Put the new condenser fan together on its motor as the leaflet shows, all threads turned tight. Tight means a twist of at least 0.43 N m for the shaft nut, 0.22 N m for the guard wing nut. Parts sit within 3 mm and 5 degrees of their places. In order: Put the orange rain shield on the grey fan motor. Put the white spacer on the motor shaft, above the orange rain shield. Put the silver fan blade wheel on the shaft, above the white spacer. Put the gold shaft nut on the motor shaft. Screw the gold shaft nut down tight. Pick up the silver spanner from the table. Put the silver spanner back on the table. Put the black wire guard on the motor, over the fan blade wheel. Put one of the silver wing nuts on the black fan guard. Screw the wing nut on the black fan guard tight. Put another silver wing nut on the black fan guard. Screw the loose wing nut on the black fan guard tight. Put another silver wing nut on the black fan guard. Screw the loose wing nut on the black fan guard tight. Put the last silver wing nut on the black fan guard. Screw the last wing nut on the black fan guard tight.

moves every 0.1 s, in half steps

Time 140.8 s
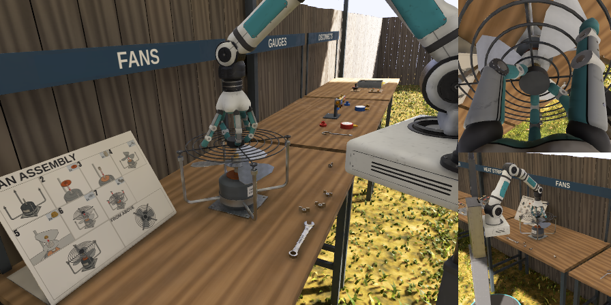C520 R497573479500600500571500429050t500467646i600467640m520526646r481527646l401468641e574454441

R502498499
R504500499499498502500
R504502501500496500500
R504500501500496500500
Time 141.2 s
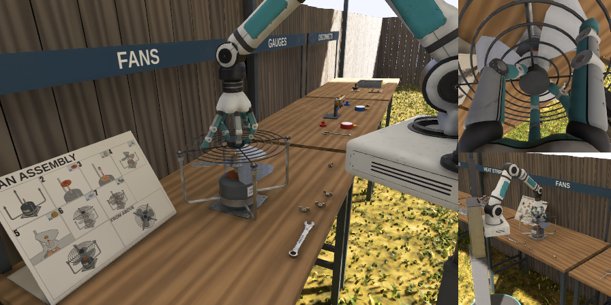C520 R498574479500600500571500430050t500467646i600467640m520526646r481527646l401468641e574454441

hold
hold
R502502499
R502508499
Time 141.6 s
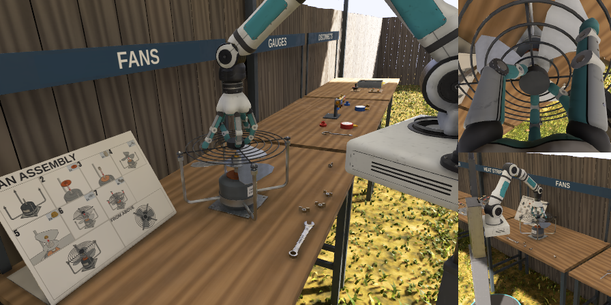C520 R497575479500600500572500431050t500467646i600467640m520526646r481527646l401468641e573454441

R502510499
R504508499
hold
hold
hold
